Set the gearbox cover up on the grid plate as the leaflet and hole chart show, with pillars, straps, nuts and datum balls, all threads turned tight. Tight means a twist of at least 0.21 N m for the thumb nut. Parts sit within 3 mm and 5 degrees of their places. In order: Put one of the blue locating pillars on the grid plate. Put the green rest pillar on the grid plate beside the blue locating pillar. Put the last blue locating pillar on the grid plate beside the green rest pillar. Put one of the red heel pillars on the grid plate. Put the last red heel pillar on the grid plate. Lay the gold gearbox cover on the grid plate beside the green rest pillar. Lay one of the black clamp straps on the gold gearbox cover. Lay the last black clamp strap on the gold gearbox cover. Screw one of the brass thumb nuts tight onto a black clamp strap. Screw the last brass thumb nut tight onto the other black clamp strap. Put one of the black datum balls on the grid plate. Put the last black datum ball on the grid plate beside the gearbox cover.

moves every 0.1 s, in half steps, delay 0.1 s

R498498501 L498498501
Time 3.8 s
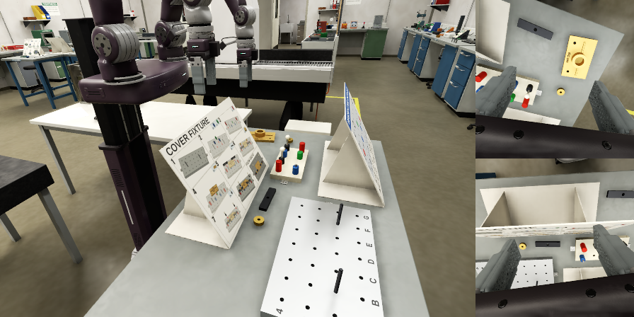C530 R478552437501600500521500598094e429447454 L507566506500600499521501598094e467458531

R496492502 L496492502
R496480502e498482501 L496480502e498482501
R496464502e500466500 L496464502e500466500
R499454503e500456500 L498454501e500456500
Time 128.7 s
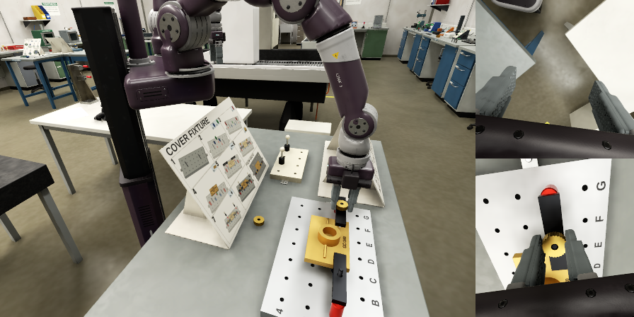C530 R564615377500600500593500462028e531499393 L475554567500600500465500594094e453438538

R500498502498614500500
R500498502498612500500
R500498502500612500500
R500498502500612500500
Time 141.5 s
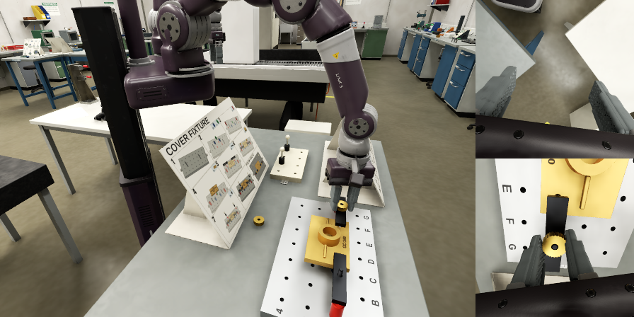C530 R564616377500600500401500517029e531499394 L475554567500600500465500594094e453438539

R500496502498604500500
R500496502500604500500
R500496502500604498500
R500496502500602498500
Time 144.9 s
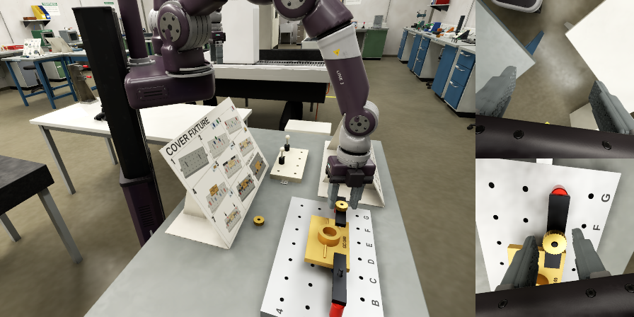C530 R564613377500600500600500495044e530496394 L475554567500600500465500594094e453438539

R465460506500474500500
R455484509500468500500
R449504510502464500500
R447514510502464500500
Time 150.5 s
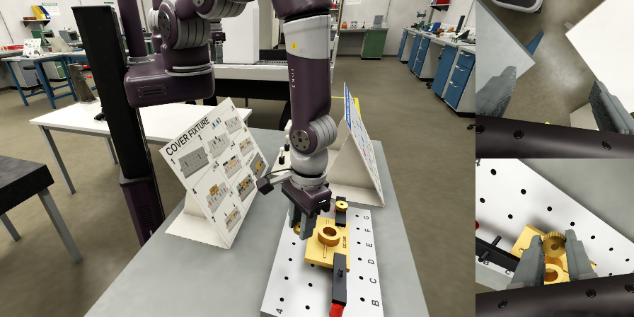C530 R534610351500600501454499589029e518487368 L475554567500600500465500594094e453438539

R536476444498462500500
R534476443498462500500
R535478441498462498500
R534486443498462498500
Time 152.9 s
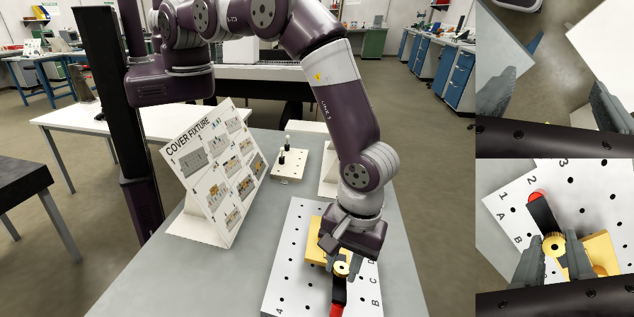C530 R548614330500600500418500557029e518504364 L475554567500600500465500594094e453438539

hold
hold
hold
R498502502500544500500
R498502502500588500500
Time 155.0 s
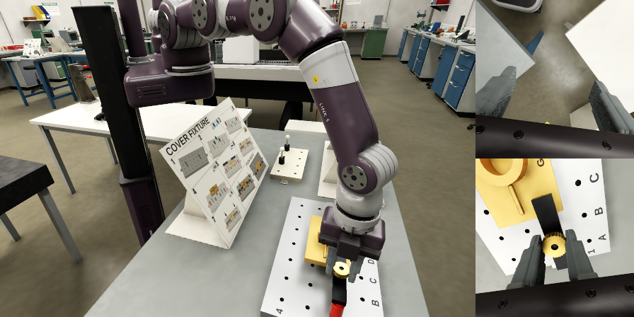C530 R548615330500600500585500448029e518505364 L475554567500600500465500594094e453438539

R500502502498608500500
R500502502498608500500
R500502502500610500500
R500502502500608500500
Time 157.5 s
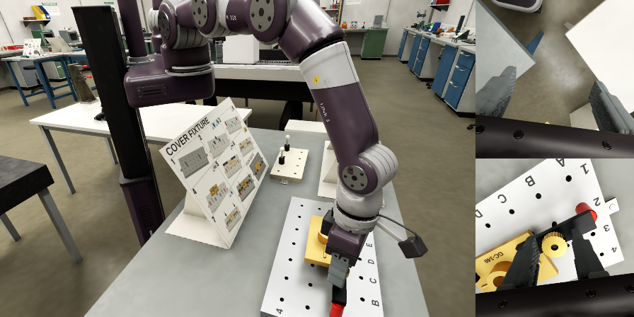C530 R548615330500600500439500420043e518505364 L475554566500600500465500594094e453438539

R498500500500396500500
R498498500500390498500
R498498502502388498500
R498498502502388500500
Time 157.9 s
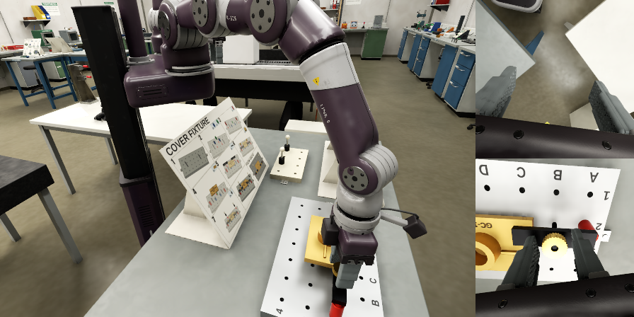C530 R548615330500600500501500400043e518505364 L475554567500600500465500594094e453438539

R498498502500388500500
R498496502500388500500
R498496502502388500500
R498498502502386500500
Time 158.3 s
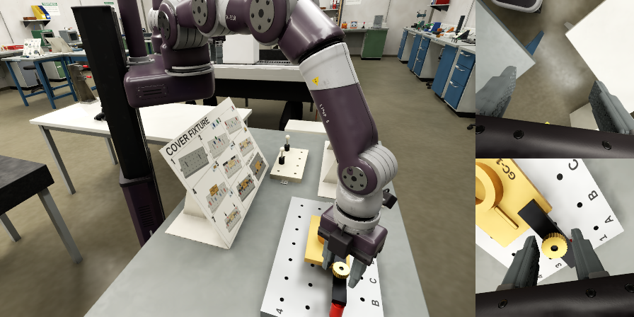C530 R548615330500600500574500433043e518505364 L475554567500600500465500594094e453438539

R498498502500386498500
R500496502500388498500
R498496502502388500500
R498498502500388500500
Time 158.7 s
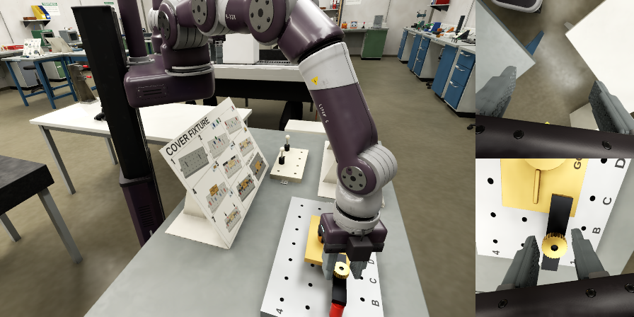C530 R548615330501600500599499511043e518505364 L475554566500600500465500594094e453438539

R498498502500388500500
R498496502500388500500
R498496502500388500500
R498496502500388500500
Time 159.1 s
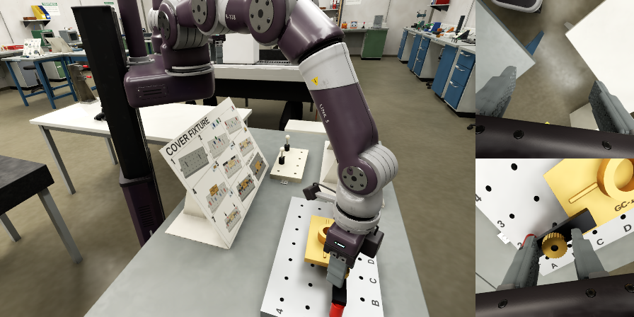C530 R548615330500600500559500581043e518505364 L475554566500600500465500594094e453438539

R500496502502388500500
R498498502502388500500
R498498502500388500500
R498496500500388500500
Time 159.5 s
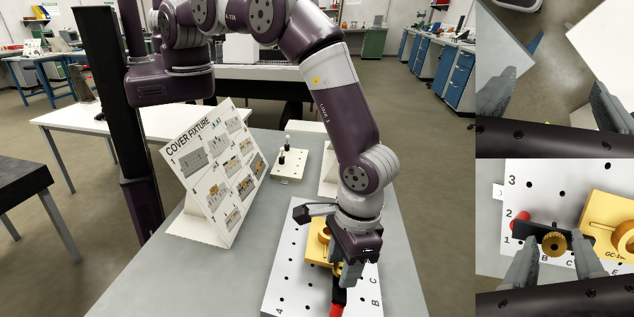C530 R548615330500600501480499598043e518505365 L475554567500600500465500594094e453438539

R498496502500388500500
R498498502500388498500
R498498502500388498500
R498498502500388500500
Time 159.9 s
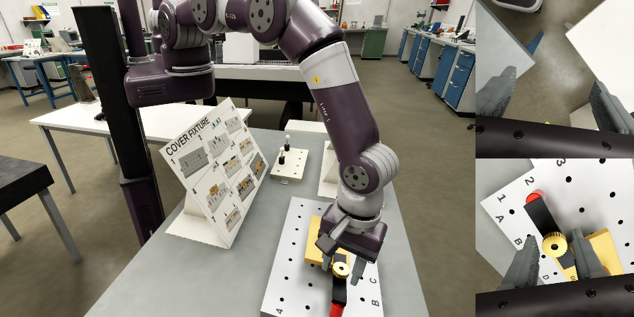C530 R548615330500600500414500551043e518505365 L475554567500600500465500594094e453438539

R498498502500388500500
R498496500502388500500
R498496500500416500500
R500498502500462500500
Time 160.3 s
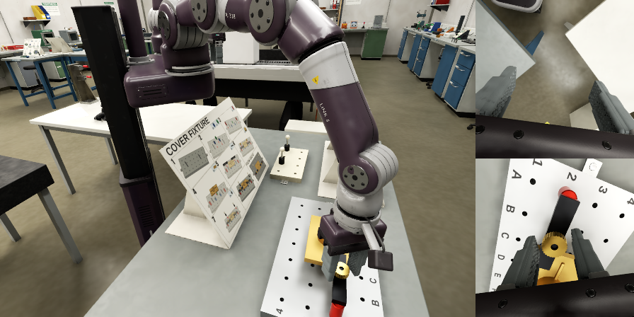C530 R548615330499600500404499471043e518505365 L475554567500600500465500594094e453438539

R500498502
hold
R498498502500500498460
R498498502500500498460
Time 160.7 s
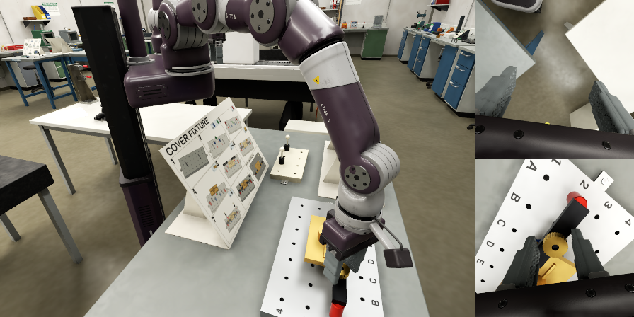C530 R548615330499600500411499455043e518505365 L475554567500600500465500594094e453438539

R498496502500500500461
R498496502
hold
R498496502498530500500
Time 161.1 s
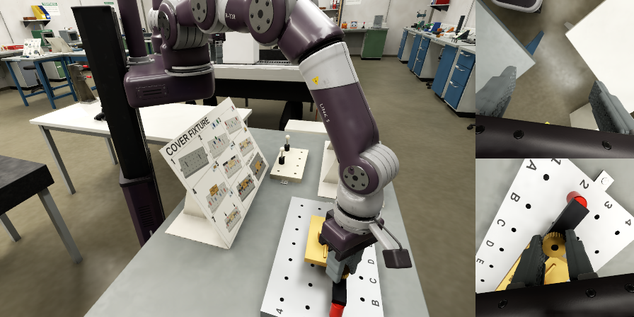C530 R548615330500600500411500455029e518505365 L475554566500600500465500594094e453438539

R498496502498574500500
R498496502500602500500
R498496502500612500500
R498496502498612500500
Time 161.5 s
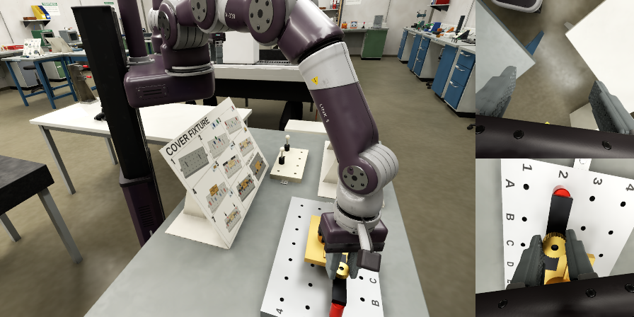C530 R548615330500600500400500509029e518505365 L475554567500600500465500594094e453438539

R498496502500612502500
R498496502500612502500
R498496502500612500500
R498496502498614500500
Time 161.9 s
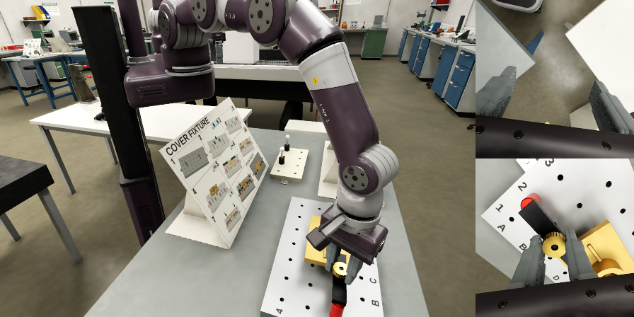C530 R548615330500600500440500580029e518505365 L475554567500600500465500594094e453438539

R498496502498612500500
R498496502500612500500e504496496 Le500502500
R498498502500612500500
R498498502500612500500
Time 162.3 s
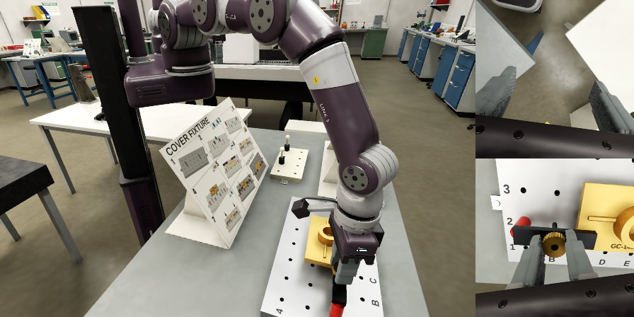C530 R548615330500600500518500598029e518505364 L475554567500600500465500594094e453438539

R498498502500614500500
R498498502498614500500
R498498502498612500500
R498498502500612502500
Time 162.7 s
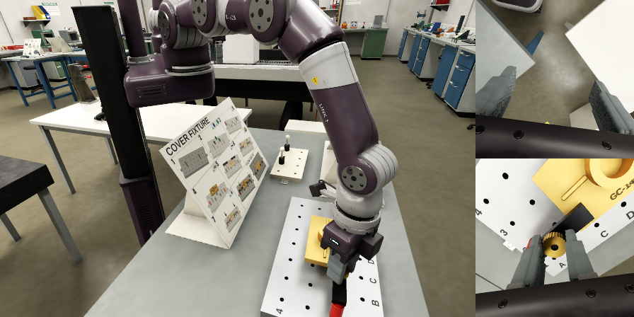C530 R548615330500600500585500552029e518505364 L475554567500600500465500594094e453438539

R498498502500612502500
R498498502498612500500
R498498502498612500500
R498498502500612500500
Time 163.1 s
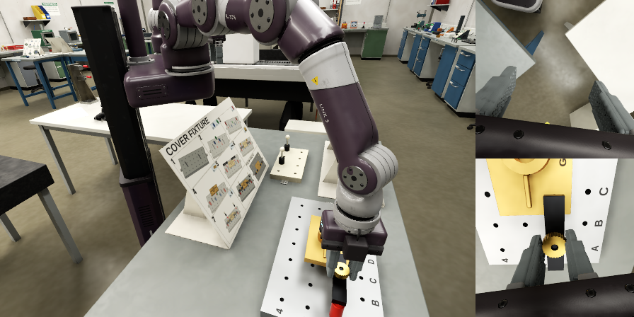C530 R548615330500600500596500472029e518505364 L475554567500600500465500594094e453438539

R498498502500612500500
R498498502498612500500
R498498502498614500500
R498498502500612500500
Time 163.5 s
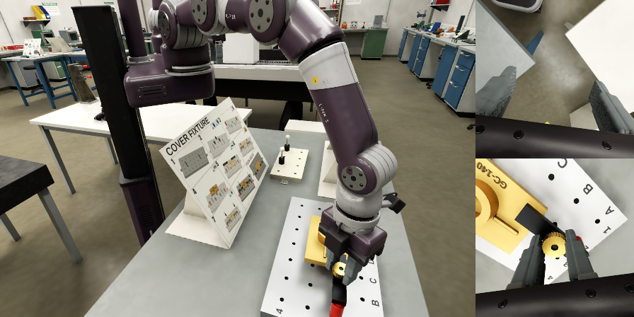C530 R548615330500600500544500410029e518505364 L475554567500600500465500594094e453438539

R498498502500612500500
R498498502498612500500
R498498502498612502500
R498498502500584502500
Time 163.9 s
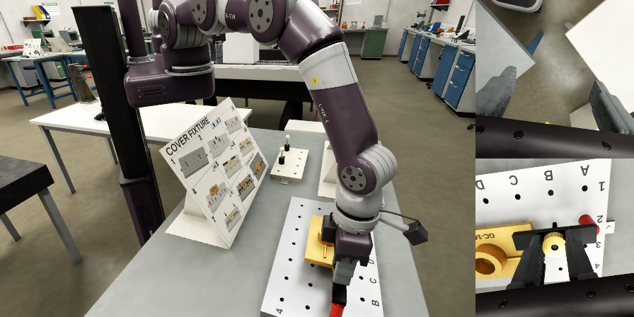C530 R548615330500600500463500407029e518505364 L475554567500600500465500594094e453438539

R498498502500538500500
hold
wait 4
R498496504
hold
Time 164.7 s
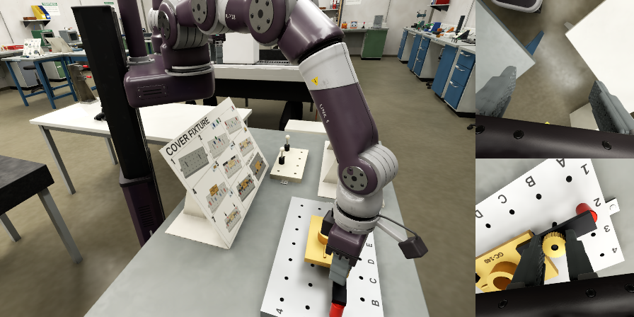C530 R548615330500600500440500420029e518505365 L475554567500600500465500594094e453438539

hold
hold
R498496504500500500513
hold
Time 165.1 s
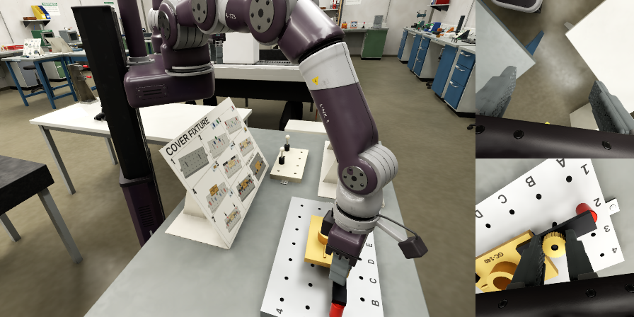C530 R548615330500600500440500420033e518505365 L475554566500600500465500594094e453438539

hold
hold
R498500500500490500500
R498498500500450500500
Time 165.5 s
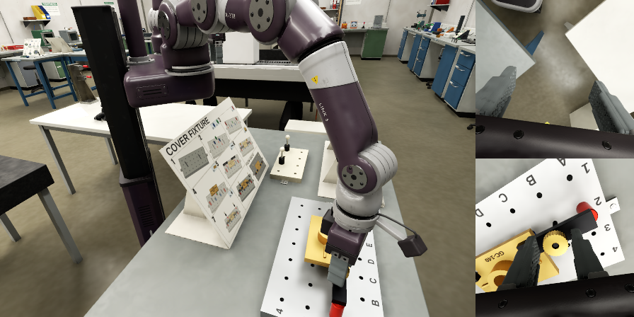C530 R548615330500600500440500420042e518505365 L475554567500600500465500594094e453438539

R498498502500410500500
R500496502500392498500
R500498502500388498500
R498498502500386500500
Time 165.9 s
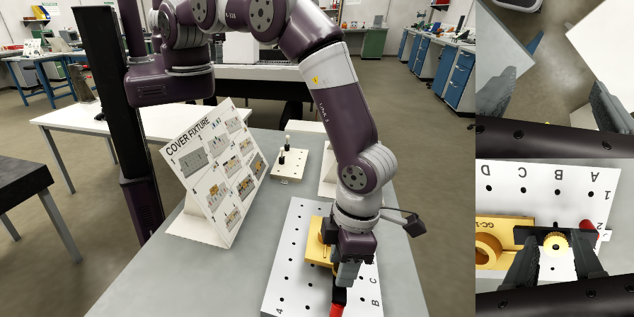C530 R548615330500600500501500400042e518505365 L475554567500600500465500594094e453438539

R498498502502388500500
R498496500502388500500
R498496500500388500500
R498498502500388500500
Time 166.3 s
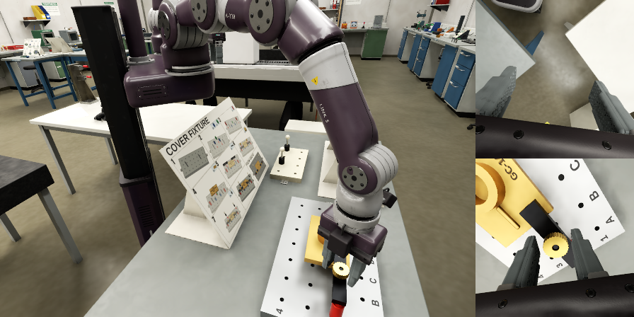C530 R548615330500600500575500433042e518505365 L475554566500600500465500594094e453438539

R498498502502388500500
R498498502502388500500
R498498502500386498500
R498498502500388498500
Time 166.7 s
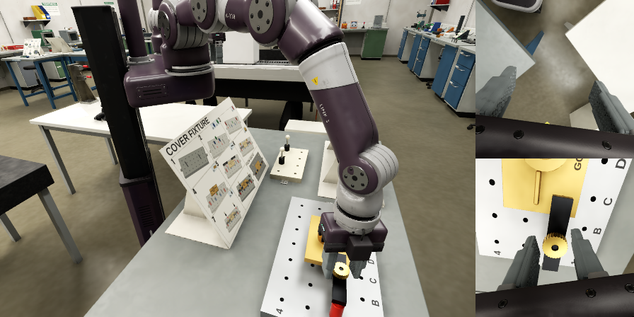C530 R548615330500600500599500511042e518505365 L475554567500600500465500594094e453438539

R498496502502388500500
R500496502500388500500
R500498502500388500500
R498498502500388500500
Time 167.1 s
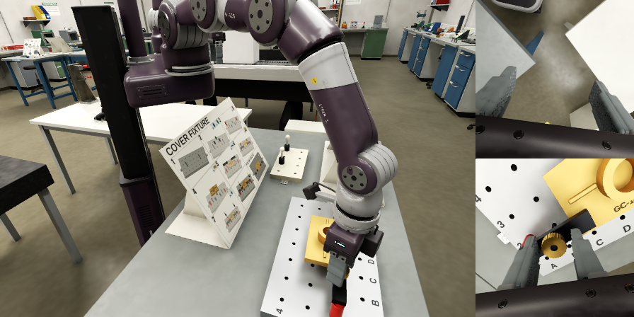C530 R548615330500600500559500581042e518505365 L475554566500600500465500594094e453438539

R498496500500388500500
R498496500500388500500
R498498502500388500500e504496496 Le500502500
R498498502500388500500
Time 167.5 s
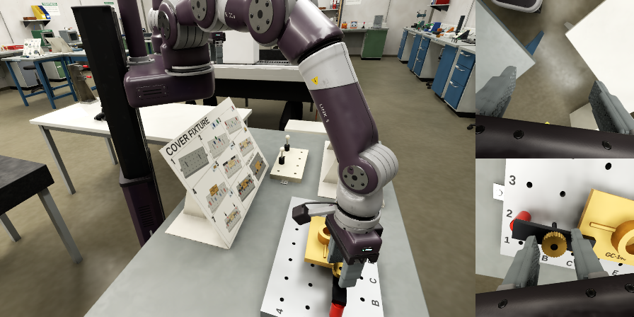C530 R548615330500600500480500598042e518505365 L475554567500600500465500594094e453438539

R498498502502388500500
R498498502502388500500
R498498502500388500500
R498496502500388498500
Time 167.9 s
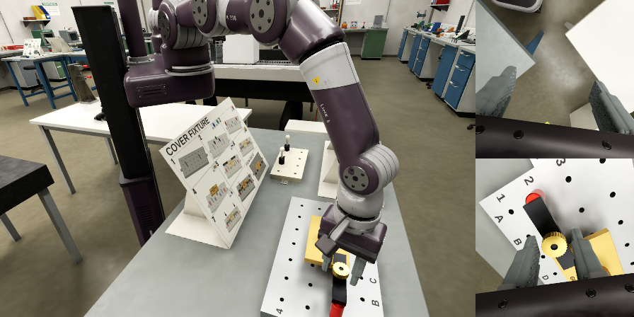C530 R548615330499600500414499551042e518505364 L475554567500600500465500594094e453438538

R498498502500388498500
R498498502500388500500
R498498502500400500500
R498496502500438500500
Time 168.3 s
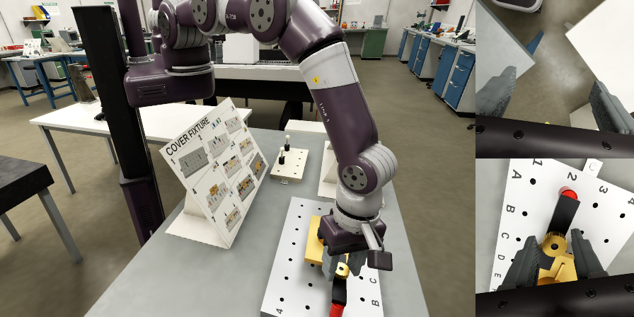C530 R548615330500600500404500472042e518505365 L475554567500600500465500594094e453438538

hold
hold
R498498502500500500460
R498498502500500500460
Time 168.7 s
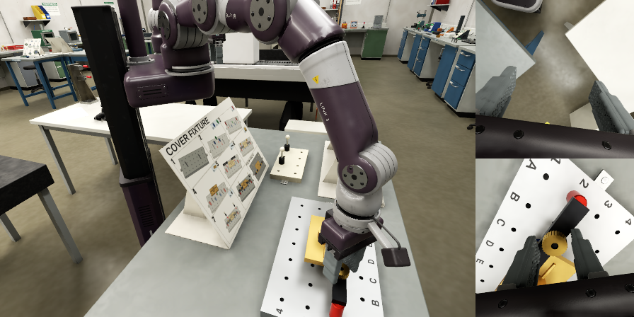C530 R548615330500600500411500455042e518505365 L475554567500600500465500594094e453438538

R500498502500500500460
hold
hold
R500498502500530500500
R500498502500574500500
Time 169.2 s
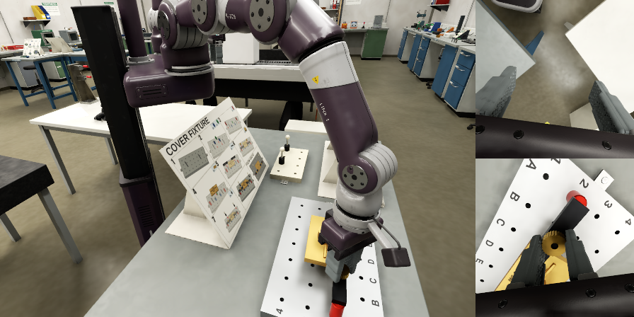C530 R547615330500600500410500457029e518505365 L475554566500600500465500594094e453438538

R498498500500604500500
R498498500498612500500
R498498502498612500500
R498498502498612500500
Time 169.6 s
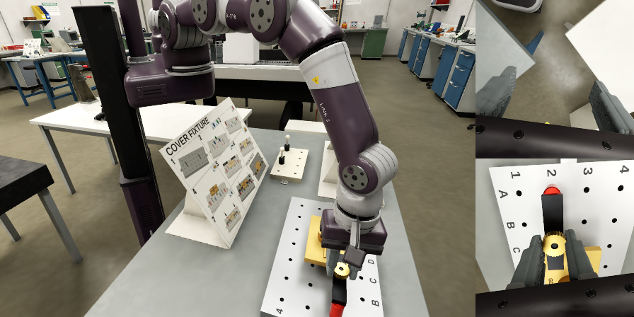C530 R548615330500600500405500530029e518505365 L475554567500600500465500594094e453438538

R498498502500612500500
R496498502500612500500
R496498502498612500500
R496498502500612500500
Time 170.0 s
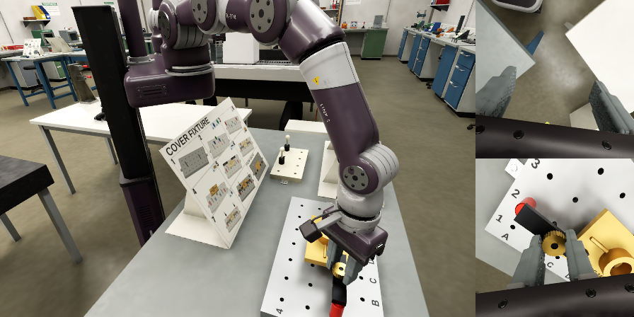C530 R548615330500600500458500591029e518505365 L475554567500600500465500594094e453438538

R496498504500612500500
R496498504500612500500
R496498504500614500500
R496498504500612502500
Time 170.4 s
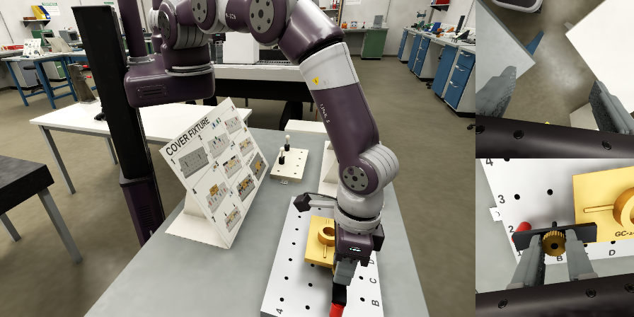C530 R548615330500600500539500592029e518505365 L475554566500600500465500594094e453438539

R495498506500612502500
R495498506500612500500
R495498506500612500500
R497498506500612500500
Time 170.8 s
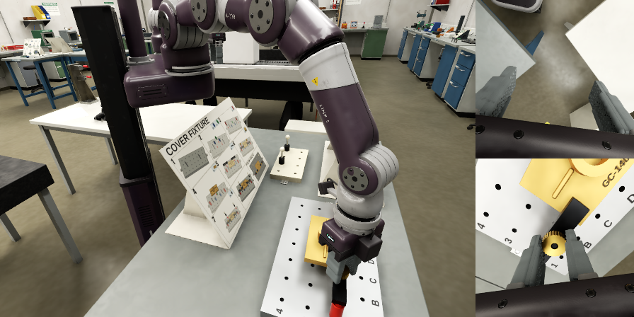C530 R548615329500600500594500534029e518505365 L475554566500600500465500594094e453438539

R497498506500612500500
R497498506500612500500
R497498506500612500500
R499498506500614500500
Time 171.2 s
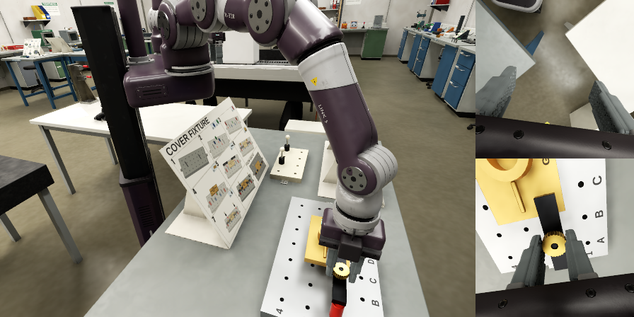C530 R548615329500600500588500453029e518505365 L475554566500600500465500594094e453438539

R499498506500614500500
R499498506500612500500
R500498504500612500500
R500498504500612500500e504498496 Le500502498
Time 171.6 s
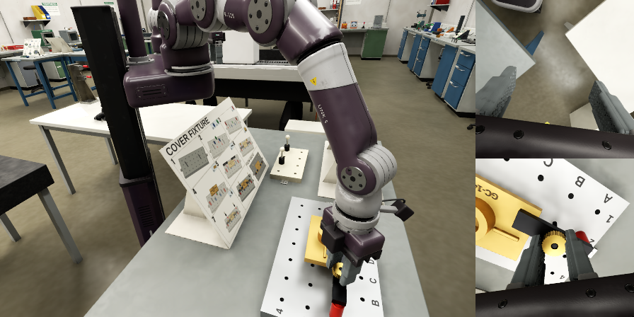C530 R547615330500600500525500403029e518505365 L475554566500600500465500594094e453438539

R500498504500612500500
R500498504500612500500
R500498502500584500500
R500498502500540502500
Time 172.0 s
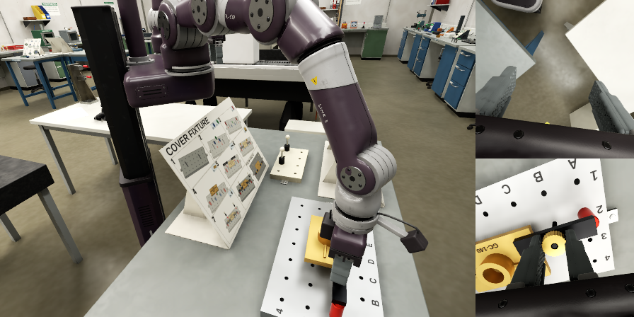C530 R547615330501600500447501415029e518505364 L475554566500600500465500594094e453438538

hold
hold
R500498502498500500513
hold
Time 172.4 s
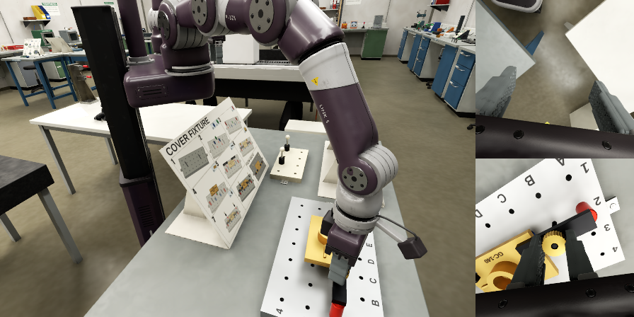C530 R547615330500600500439500421033e518505364 L475554567500600500465500594094e453438538

R500498502500498500500
R498498502500470500500
R498498502500426498500
R498498502500396498500
